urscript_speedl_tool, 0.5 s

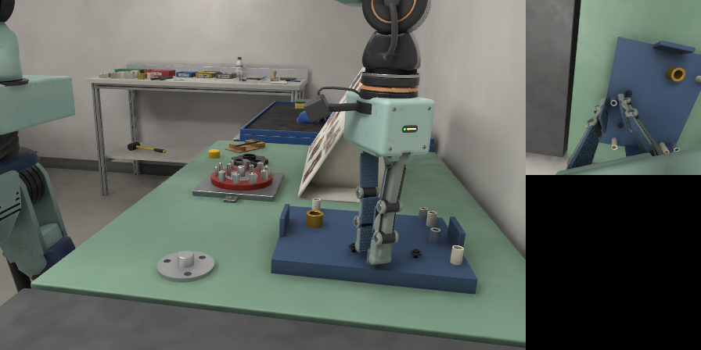R 143 236 508, 0 100 0, -28 0 96, 22. Base. Camera 1137, 1 29 96, 100 -2 0

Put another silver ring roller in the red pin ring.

speedl(in_tool([0.000, 0.000, -0.025, 0.00, 0.00, 0.00]), a=5)
rq_move(235)
set_base([0.000, 0.000, 0.000])
